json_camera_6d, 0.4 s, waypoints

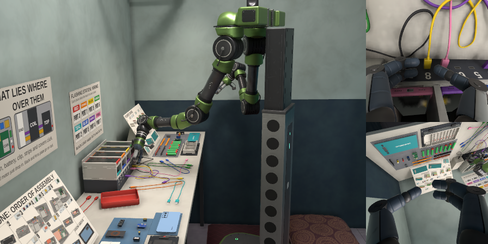R 223 -200 2563, -70 72 0, -4 -4 -100, 19, tips 0 -19 130, 12 17 131, -12 18 130. L -265 232 2063, -19 97 15, -11 13 -99, 27, tips 0 21 129, 12 -21 130, -12 -24 130. Base. Camera 735, -3 -97 -23
{"right": {"position": [0.223, -0.200, 2.563], "rotation": [0.715, 0.697, -0.057, -0.042, -0.038, -0.998], "gripper": 0.019, "thumb": [0.000, -0.019, 0.130], "index": [0.012, 0.017, 0.131], "middle": [-0.012, 0.018, 0.130]}, "left": {"position": [-0.265, 0.232, 2.063], "rotation": [0.974, 0.207, -0.087, -0.115, 0.127, -0.985], "gripper": 0.027, "thumb": [0.000, 0.021, 0.129], "index": [0.012, -0.021, 0.130], "middle": [-0.012, -0.024, 0.130]}, "base": [0.000, 0.000, 0.000]}

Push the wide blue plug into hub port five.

{"right": {"position": [0.223, -0.201, 2.563], "rotation": [0.717, 0.694, -0.057, -0.042, -0.039, -0.998], "gripper": 0.019, "thumb": [0.000, -0.019, 0.130], "index": [0.012, 0.018, 0.131], "middle": [-0.012, 0.018, 0.130]}, "left": {"position": [-0.215, 0.199, 2.104], "rotation": [0.898, 0.259, -0.356, -0.395, 0.114, -0.912], "gripper": 0.024, "thumb": [0.000, 0.021, 0.130], "index": [0.012, -0.021, 0.131], "middle": [-0.012, -0.020, 0.130]}, "base": [0.000, 0.000, 0.000]}
